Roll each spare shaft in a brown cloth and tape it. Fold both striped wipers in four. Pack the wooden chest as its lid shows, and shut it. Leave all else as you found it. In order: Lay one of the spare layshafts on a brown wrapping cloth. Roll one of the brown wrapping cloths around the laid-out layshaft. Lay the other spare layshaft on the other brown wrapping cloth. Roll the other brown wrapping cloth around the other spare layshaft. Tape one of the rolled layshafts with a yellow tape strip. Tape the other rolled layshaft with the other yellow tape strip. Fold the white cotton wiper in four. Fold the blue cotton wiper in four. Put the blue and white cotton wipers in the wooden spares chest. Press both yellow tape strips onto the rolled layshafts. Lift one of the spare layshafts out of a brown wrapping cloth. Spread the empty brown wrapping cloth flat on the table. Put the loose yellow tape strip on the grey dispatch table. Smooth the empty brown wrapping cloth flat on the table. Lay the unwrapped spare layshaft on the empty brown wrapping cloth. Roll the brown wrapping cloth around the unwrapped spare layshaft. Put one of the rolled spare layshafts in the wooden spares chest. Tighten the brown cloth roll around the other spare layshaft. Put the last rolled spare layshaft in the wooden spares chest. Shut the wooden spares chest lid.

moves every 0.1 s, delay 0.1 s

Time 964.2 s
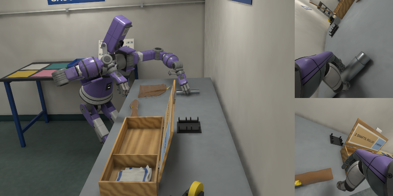C522 R452647645500600501575501434040t515519624i521574625m504574625r488575622e363614635 L562689740533594499501500600030t515478624i522434626m504432625r487434622e514629828

Lt499501500i500498500m500498500r500498500
Lt500501500i500498500m500497500r500497500
Lt500504500i500493500m500494500r500493500
Lt500506500i499492500m500493500r500491500
Lt500503500
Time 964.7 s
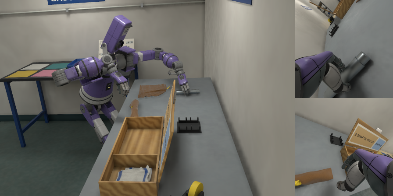C522 R452647645500600501575501434040t515519624i521574625m504574625r488575622e363614635 L562689740533595500501500600038t514481625i522428626m504427625r487428622e514629828

Lr500497500
Lt501499500
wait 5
L501501500
hold
hold
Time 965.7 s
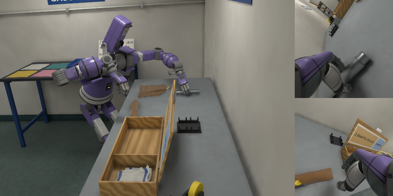C522 R452647645500600501575501434040t515519624i521574625m504574625r488575622e363614635 L562689740533595500501500600044t515483624i521424626m504423625r487423622e514629828

hold
L500499500500500501500t500501500i500499500m500499500r500499500
L500499500500500503500
L501499501500500505500
L502499502501500507500
L502498502501500509500
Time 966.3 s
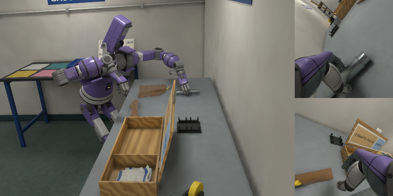C522 R452647645500600501575501434040t515519624i521574625m504574625r488575622e363614635 L562689740528596500501500600046t515484624i521423626m504422626r487422622e515629827

L501498501500500510500
L501499500500500510500
L501500500501500510500
L501501500501500510500
L501502500501500510500
